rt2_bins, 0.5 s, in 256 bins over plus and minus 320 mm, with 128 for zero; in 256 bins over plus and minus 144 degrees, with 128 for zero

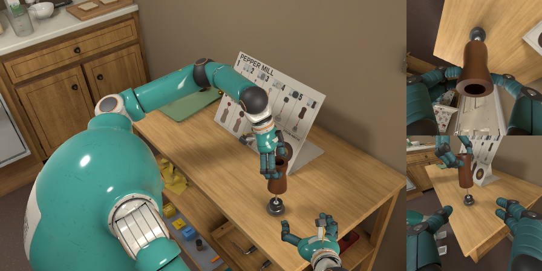R 470 -319 159, 25 89 -37, 96 -27 0, 80, tips 0 -49 146, 12 48 147, -12 48 147. L 491 -145 179, 22 -26 -94, 70 72 -4, 42, tips 0 32 131, 12 -27 129, -12 -27 130. Base. Camera 92 -820 960, 21 74 -64, 94 -33 -8

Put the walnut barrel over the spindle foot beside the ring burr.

0 128 128 128 128 128 128 93 128 128 128 128 128 128 128 128 128 128 128 108 128 128 128 200 128 128 128 128 128 128 128 128 128 128 128 128
